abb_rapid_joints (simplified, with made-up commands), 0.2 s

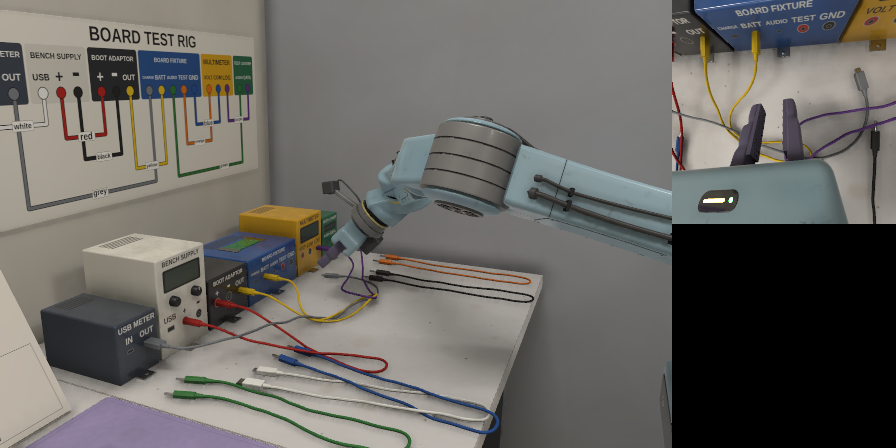R joints -26 71 -75 96 -37 -80 -68, 726 -110 82, 70 11 -70, 16 -99 0, 22. Torso joints 463. Base. Camera 279 797 393, 42 -88 -24, -90 -43 0
MoveAbsJ [-26.3,71.4,-75.3,96.0,-37.5,-79.8,-67.9], v10, fine, tool0;
g_MoveTo 21.8;
Set_torso [462.5];
Set_base [0.0,0.0,0.0];

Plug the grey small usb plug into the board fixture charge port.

MoveAbsJ [-19.1,70.9,-73.8,93.8,-36.8,-84.7,-71.0], v300, fine, tool0;
Set_torso [463.5];
Set_base [0.0,0.2,0.0];
